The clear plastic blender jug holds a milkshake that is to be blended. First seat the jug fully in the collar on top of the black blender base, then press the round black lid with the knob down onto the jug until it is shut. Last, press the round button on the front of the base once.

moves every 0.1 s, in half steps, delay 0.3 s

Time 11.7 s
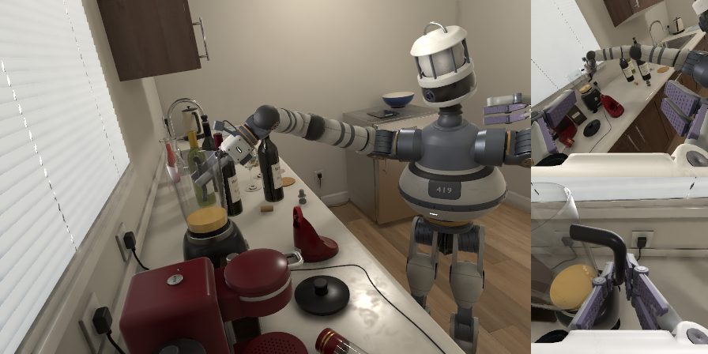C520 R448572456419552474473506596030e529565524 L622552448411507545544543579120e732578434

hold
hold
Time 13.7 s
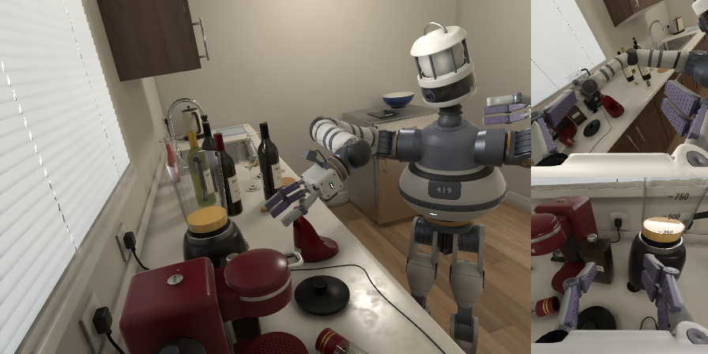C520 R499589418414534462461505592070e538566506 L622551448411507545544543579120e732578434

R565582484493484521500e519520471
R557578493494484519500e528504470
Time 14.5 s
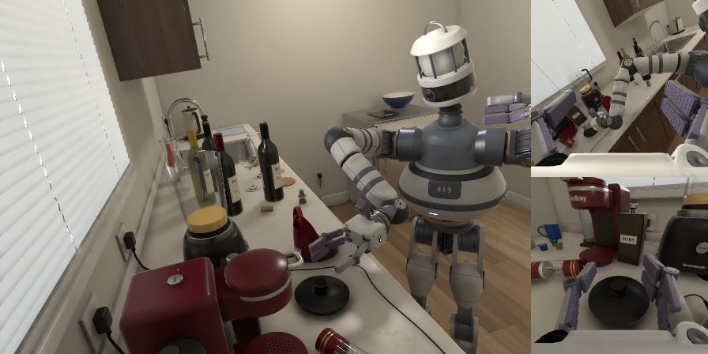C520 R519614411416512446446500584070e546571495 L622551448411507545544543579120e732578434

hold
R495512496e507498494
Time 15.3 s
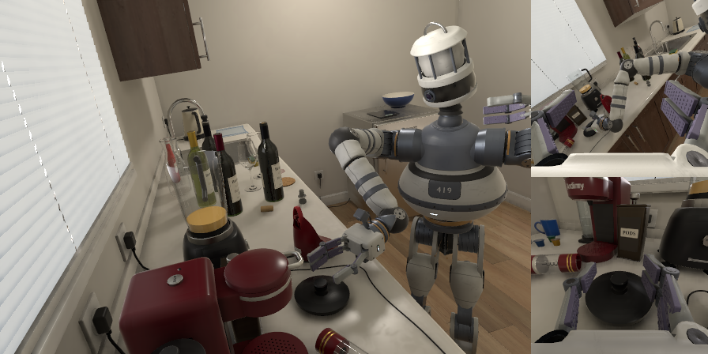C520 R516620409416512447446500584067e549573492 L622551448411507545544543579120e732578434

hold
hold
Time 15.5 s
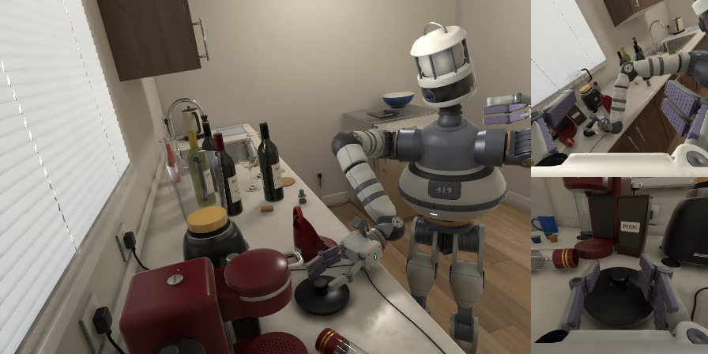C520 R514624408416512447446500584060e550575490 L622552448411507545544543579120e732578434

R500502500500500500460
R500500500500500500460
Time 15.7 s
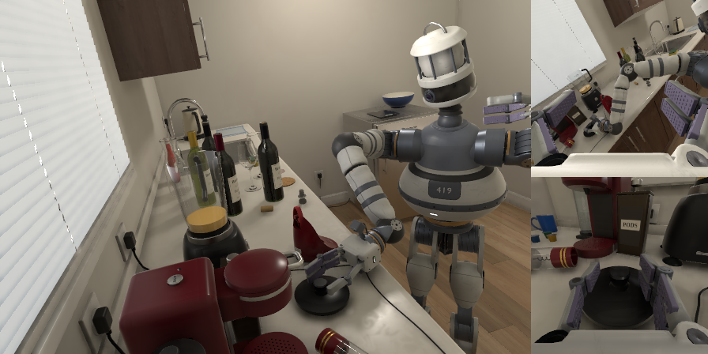C520 R514624408416512447446500584060e550575490 L622551448411507545544543579120e732578434

R500500500500500500460
hold
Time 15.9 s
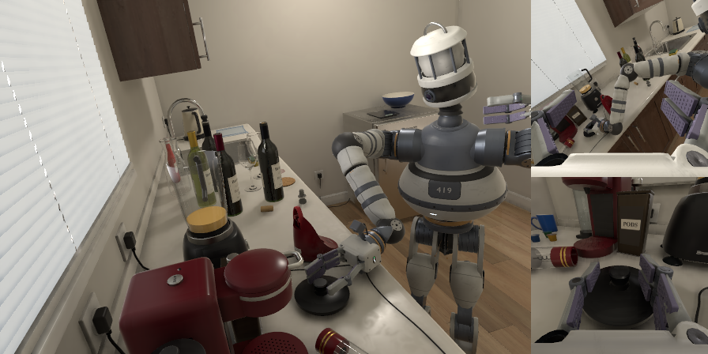C520 R514624408416512447446500584060e550575490 L622551448411507545544543579120e732578434

R500500500500500500460
R500500500500500500472
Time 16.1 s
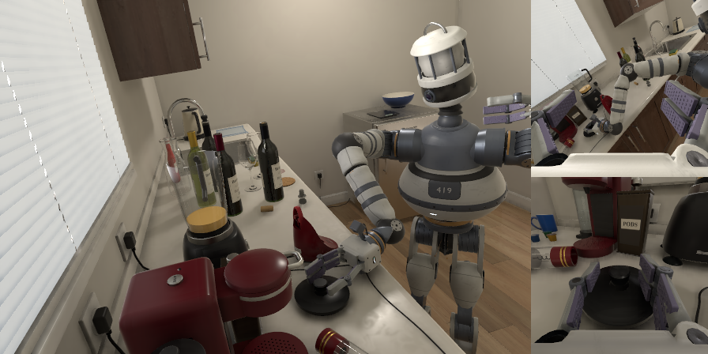C520 R514624408416512447446500584047e550575490 L622551448411507545544543579120e732578434

hold
R500494500
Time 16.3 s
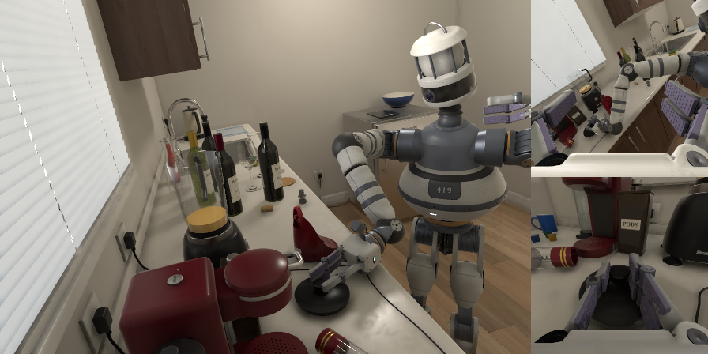C520 R514624408416512447446500584028e550575490 L622551448411507545544543579120e732578434

R500486500
R500472500
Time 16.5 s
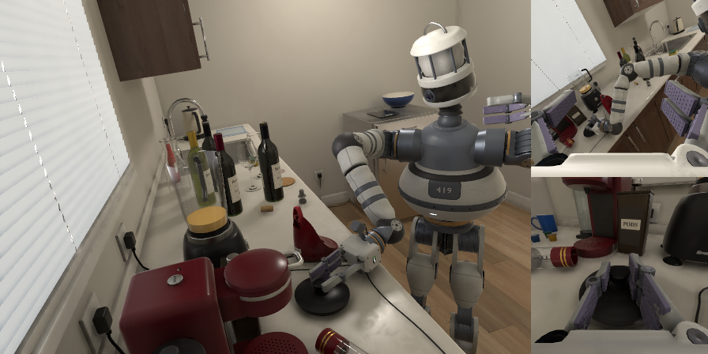C520 R514624408416512447446500584027e550575490 L622551448411507545544543579120e732578434

R500466500
R500468500
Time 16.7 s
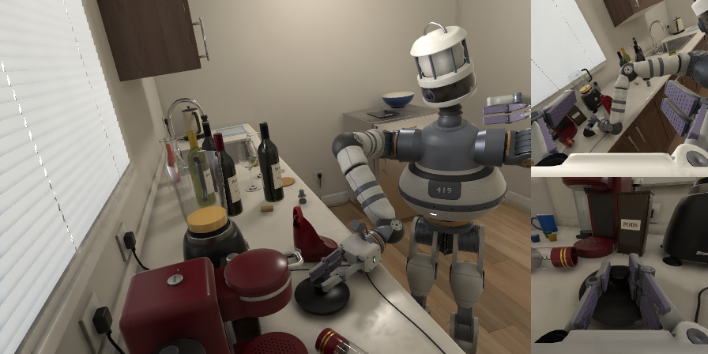C520 R514623408416512447446500584027e550575490 L622551448411507545544543579120e732578434

R500478500
R500488500
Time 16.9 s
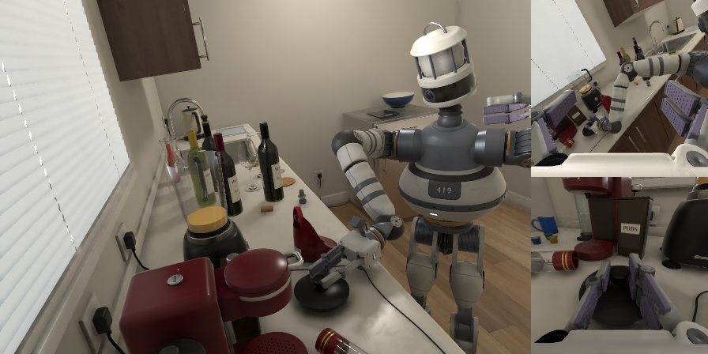C520 R514620408416512447446500584027e550572491 L622551448411507546544543579120e732578434

hold
hold
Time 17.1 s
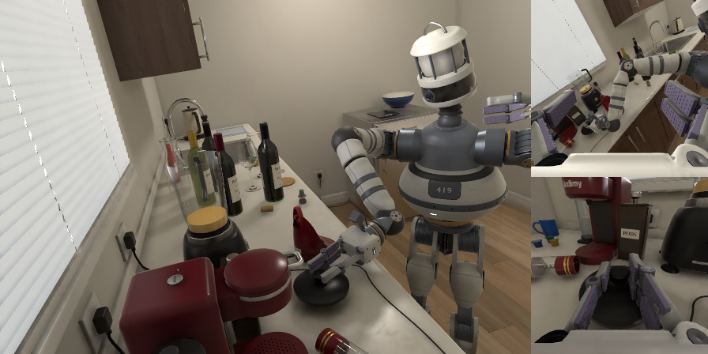C520 R514617408416512447446500584027e550570492 L622551448411507545544543579120e732578434

hold
R495488502
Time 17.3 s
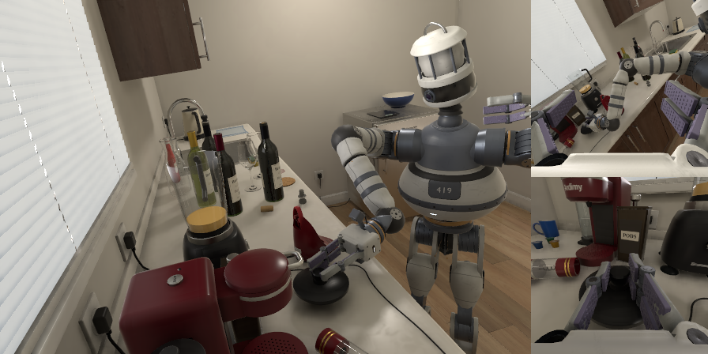C520 R514617408416512447446500584027e550570492 L622551448411507545544543579120e732578434

R490472504
R479442509e485468531
R471420512500498500500e480456542
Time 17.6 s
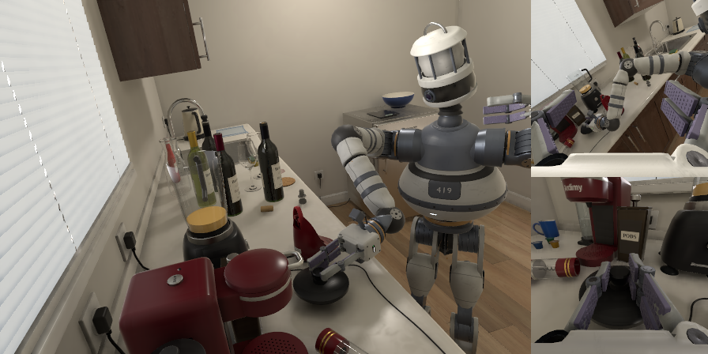C520 R514616408416512447446500584027e550570492 L622551448411507545544543579120e732578434

R464398513e483446551
R463392515500498500500e487444551
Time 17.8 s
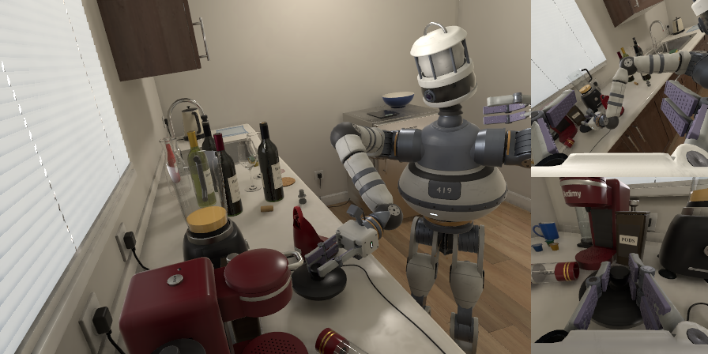C520 R512611409416512447446500584027e549567494 L622551448411507546544543579120e732578434

R466384514498498499500e493444553
R468386515500498500500e496452550
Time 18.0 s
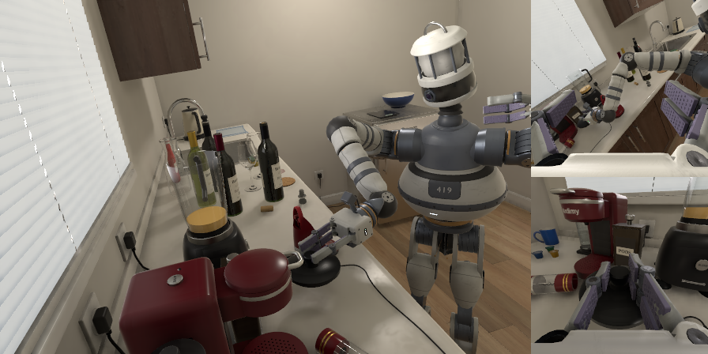C520 R509602410417512446446500584027e547562499 L622551448411507545544543579120e732578434

R471378512499498502500e501454548
R473378513499496502500e504460543
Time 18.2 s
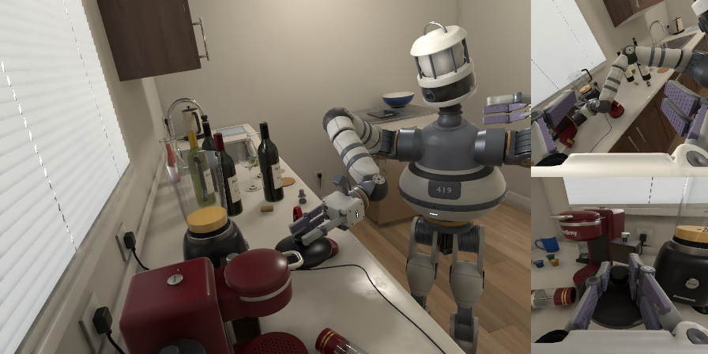C520 R505590411417513445445500584027e546556504 L622552448411507545544543579120e732578434

R476386511e504468536
R475374513497498501500e509468536
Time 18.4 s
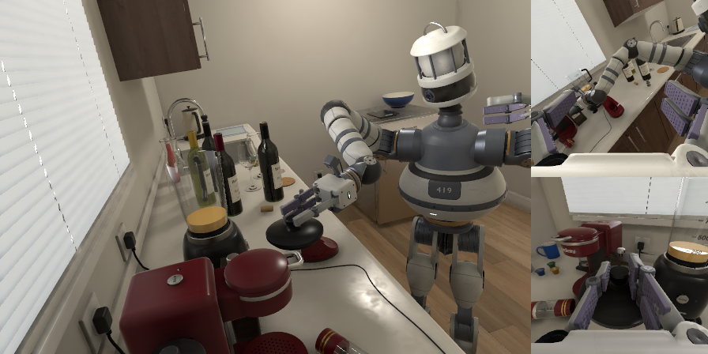C520 R502577413417512445444500583027e547551509 L622551448411507546544544579120e732578435

R472386516500498500500e508476527
R464386518500496500500e504482521
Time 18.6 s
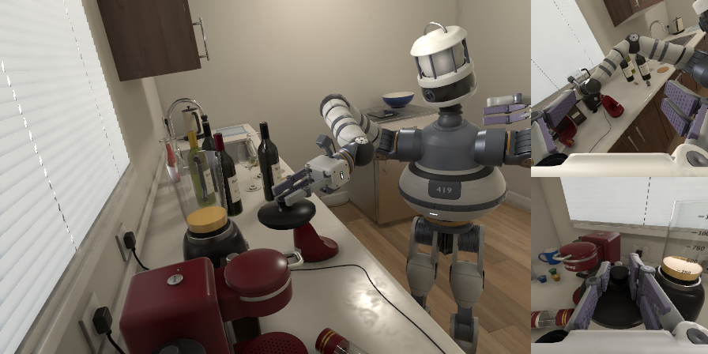C520 R499566414418512444443500582027e547548513 L622551448411507546544543579120e732578434

R452392521498496499500e498492521
R439402527497496501500
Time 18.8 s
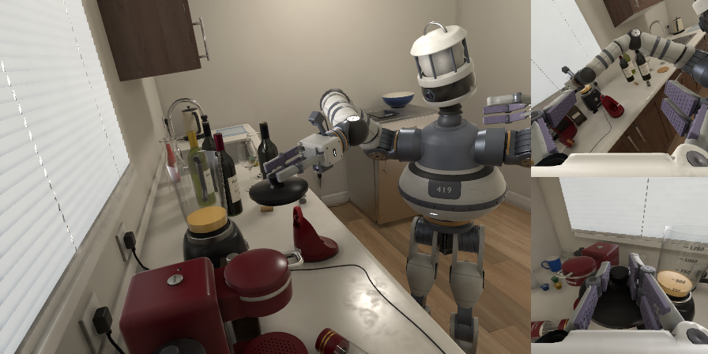C520 R497554415419512443443500582027e548545516 L622551448411507545544543579120e732578434

R423420535498496504500
R403448540499496502500
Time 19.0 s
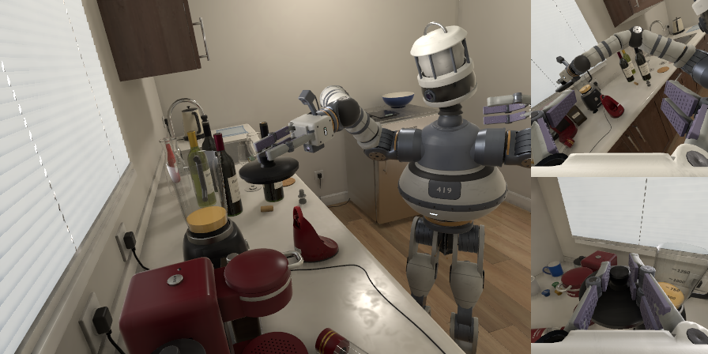C520 R492543417420514442442500581027e548544517 L622552448411507545544543579120e732578434

R391478543499496502500
R388500544
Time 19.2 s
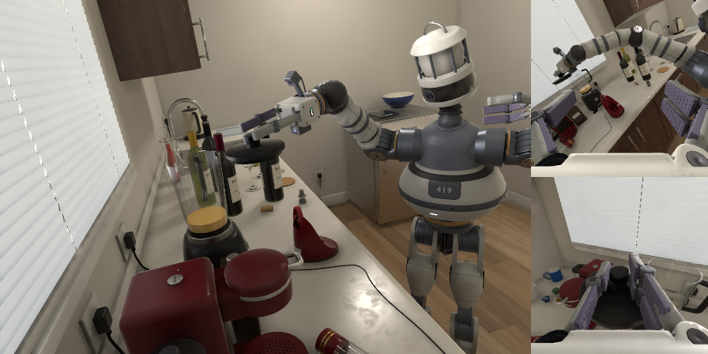C520 R485534421420513441440500580027e547544518 L622551448411507545544543579120e732578434

R394516540499498502500
R405524536
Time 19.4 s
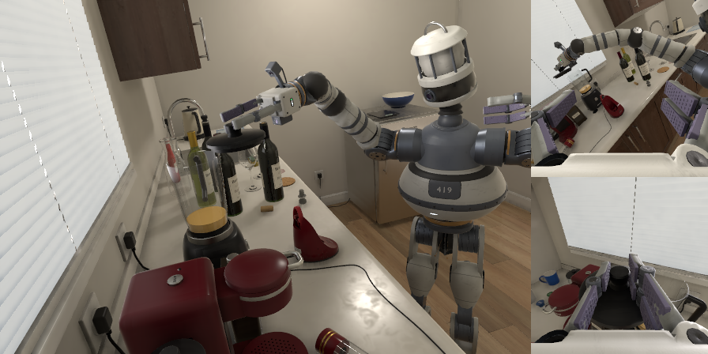C520 R474531425421513439439500579027e544547519 L622551448411507545544543579120e732578434

R429524524
R454518516500500500500
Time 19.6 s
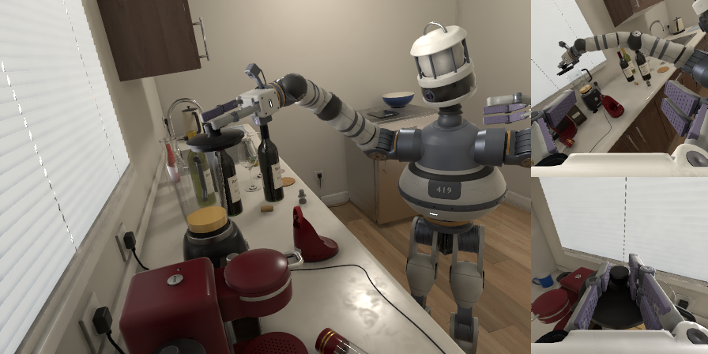C520 R464532429422512439438500579027e541551519 L622551448411507545544543579120e732578434

R480510507
R495504502500500500500
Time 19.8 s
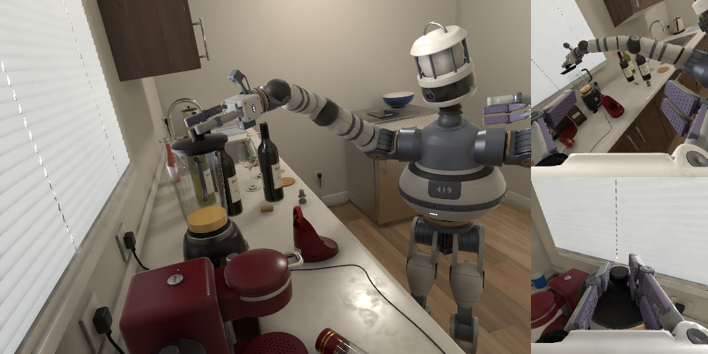C520 R456535433422512438438500578027e538554517 L622551448411507545544543579120e732578434

hold
hold
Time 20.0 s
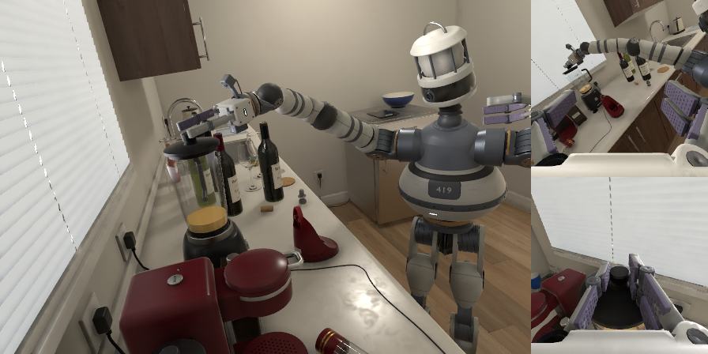C520 R453536433422512438438501578027e538556517 L622551448411507545544543579120e732578434

hold
R500510500
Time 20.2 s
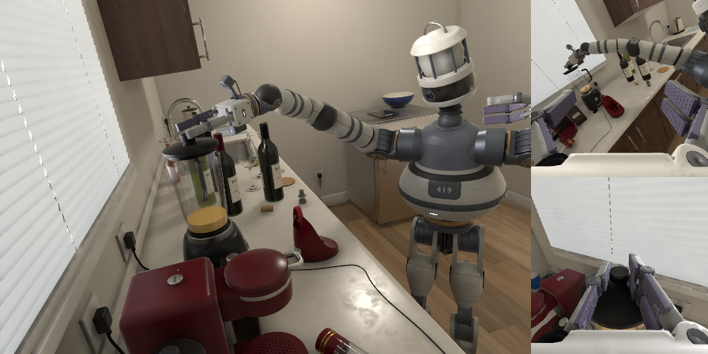C520 R453536433422512438438500578027e538556517 L622551448411507545544543579120e732578434

R500518500502500501500
R498524499e487506516
R500522500
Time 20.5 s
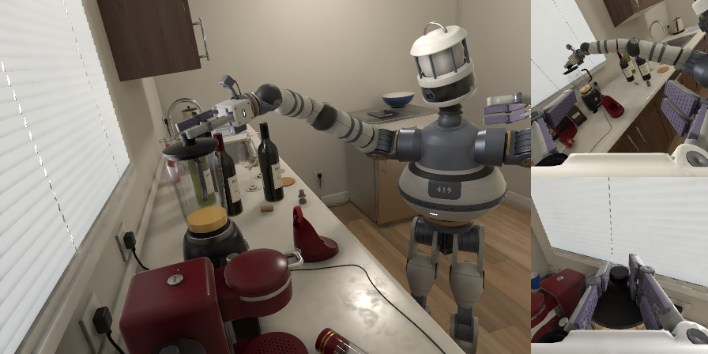C520 R453536433422512438438501578027e537556517 L622551448411507545544543579120e732578434

R501522498
R502516501
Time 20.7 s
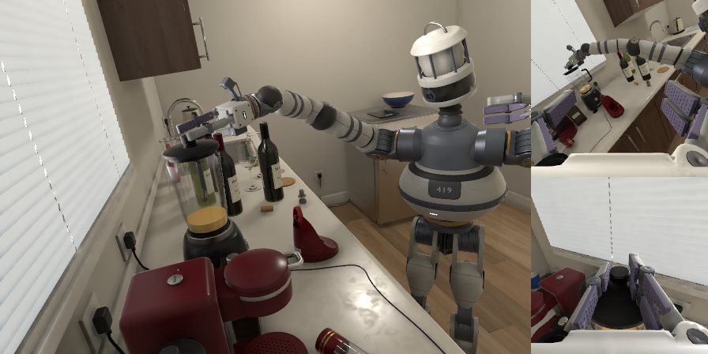C520 R453538433422512438438500578027e536556519 L622551448411507545544543579120e732578434

R502514501
R500512500
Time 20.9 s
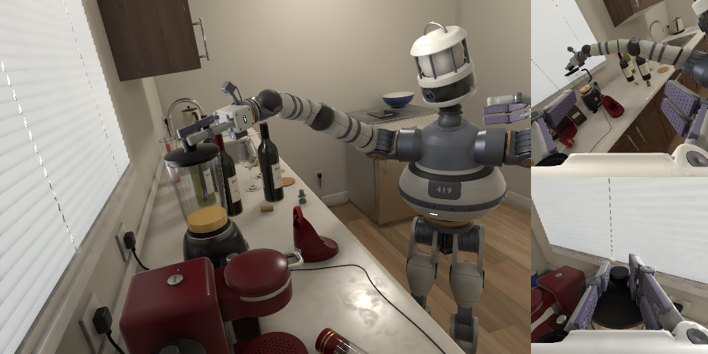C520 R453540433422512438438500578027e535556520 L622552448411507545544543579120e732578434

hold
R499512497
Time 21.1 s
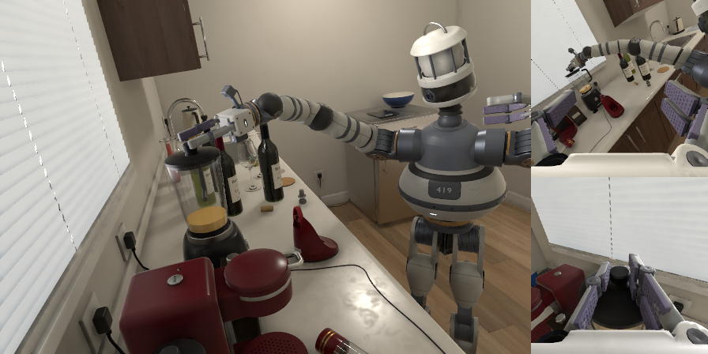C520 R453541433422512438438499578027e535556522 L622551448411507545544543579120e732578434

hold
hold
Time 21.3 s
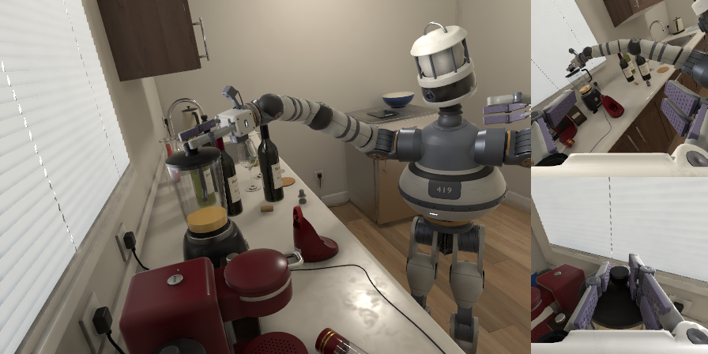C520 R453541434422511438438499578027e535556522 L622551448411507545544543579120e732578434

R498506499501500498506
R498502499501500498533
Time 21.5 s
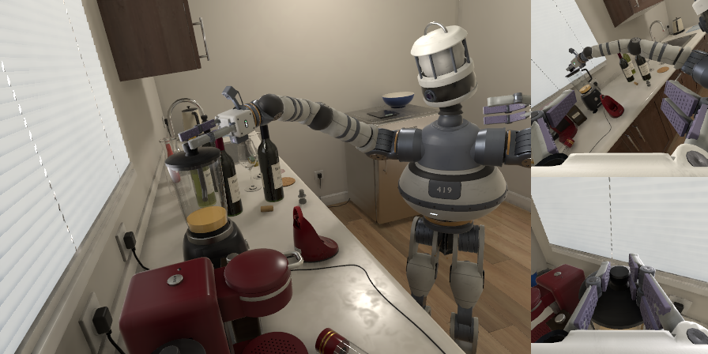C520 R453542433422511438438499578027e535556521 L622552448411507545544543579120e732578434

hold
R500498500
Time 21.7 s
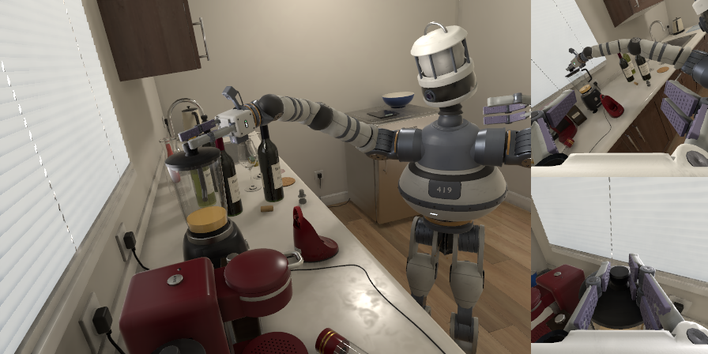C520 R453542433422511438438499578027e535556521 L622552448411507545544543579120e732578434

hold
hold
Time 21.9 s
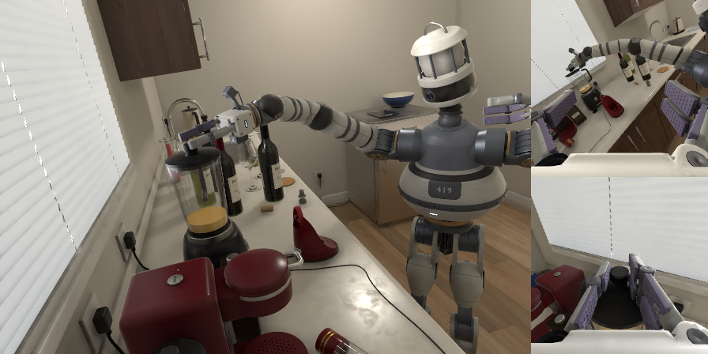C520 R453542433422512438438499578035e535556521 L622552448411507545544543579120e732578434

hold
hold
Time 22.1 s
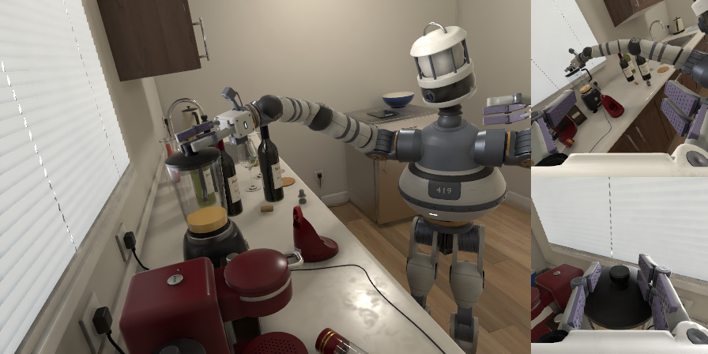C520 R453542433422512438438500578061e535556521 L622551448411507545544543579120e732578434

hold
hold
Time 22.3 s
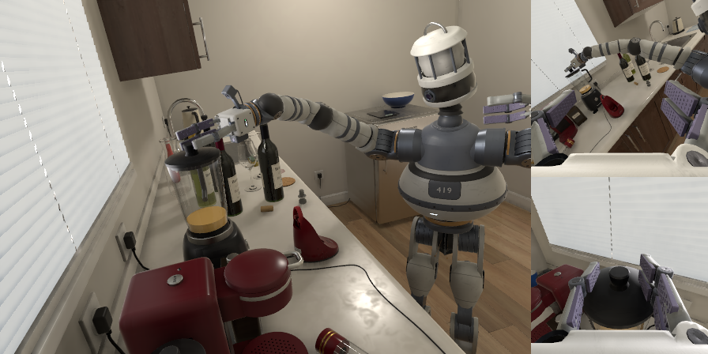C520 R453541433422512438438500578061e535556521 L622551448411507545544543579120e732578434

R508496506
R520492515503500499496
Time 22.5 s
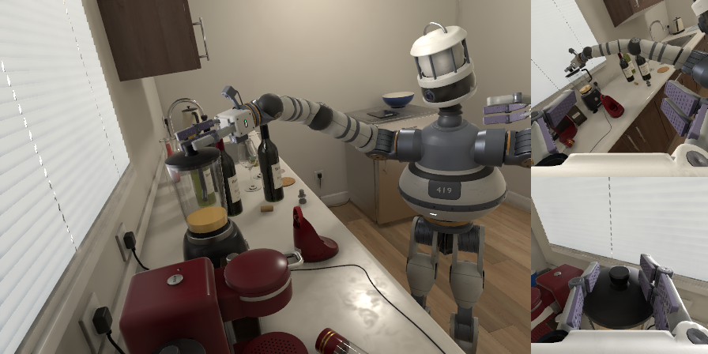C520 R453542433422512438438500578061e535556521 L622551448411507545544543579120e732578434

R538488533
R556492547504500495484
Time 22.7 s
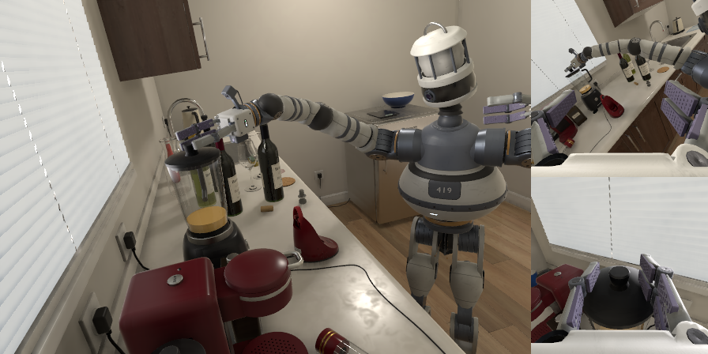C520 R453541433422512438438500578061e535555522 L622551448411507545544543579120e732578434

R569516557509500489500
R573542559518502482471e498486584
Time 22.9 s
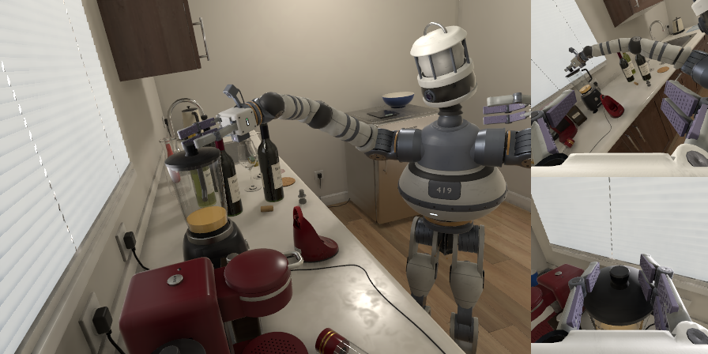C520 R456540435422512439438499578061e535552528 L622551448411507546544543579120e732578434

R566568549525500478500e497494559
R555580534529498473486e501496535
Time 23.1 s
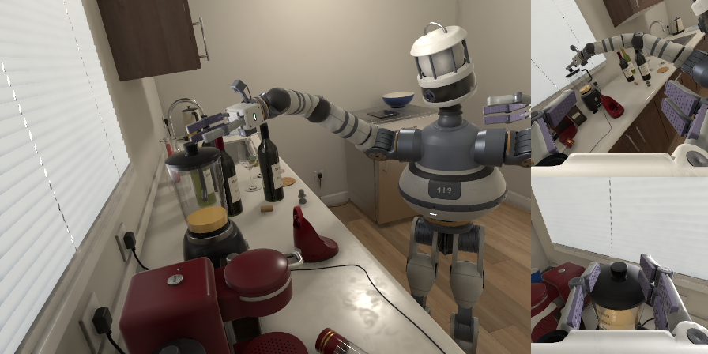C520 R462539441422514439438499579055e535549537 L622551448411507546544543579120e732578434

R540602514534498471500e498502504
R530594500531496472487e496506490
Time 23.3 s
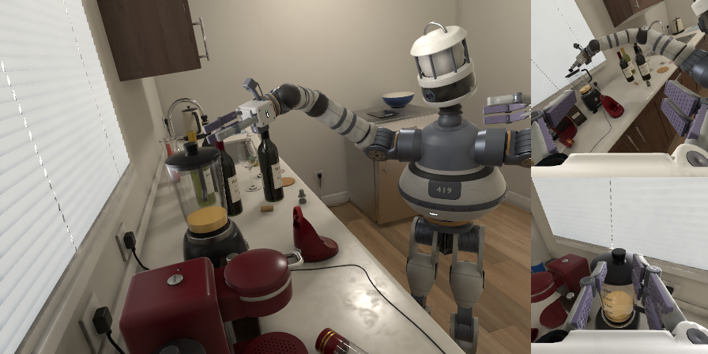C520 R470544447423522440439498579031e535548544 L622551448411507546544543579120e732578435

R522602490531496472500e493510469
R516606483529494471493
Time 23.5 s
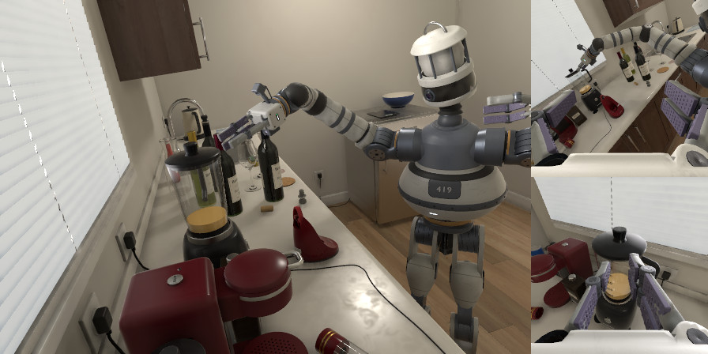C520 R475553449426535443438496578018e535548546 L622552448411507546544543579120e732578434

R512618477528496470500
R512614477523496471500
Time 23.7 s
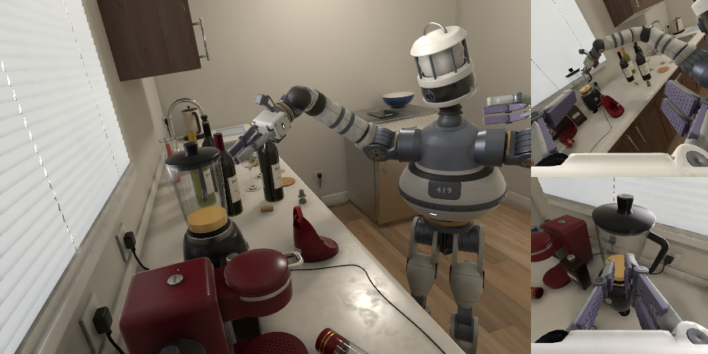C520 R477562449430547446436494577005e534549544 L622551448411507545544543579120e732578435

R514610482518496473500
R516612487515498474500e483534467
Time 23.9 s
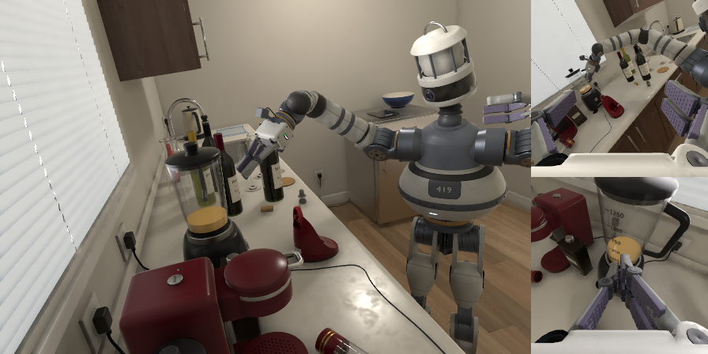C520 R479574447436559450434492575000e533551539 L622552448411507545544543579120e732578434

R519604491512500477500e484534476
R519592495508502480500
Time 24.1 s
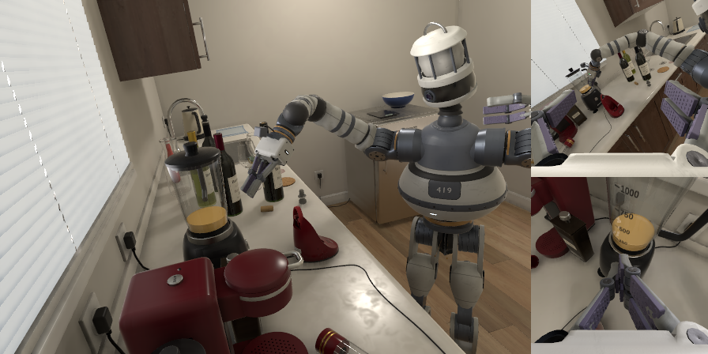C520 R480585445443569454433493574000e532554535 L622551448411507545544543579120e732578434

R516562498504502486500
R510544502502502490500
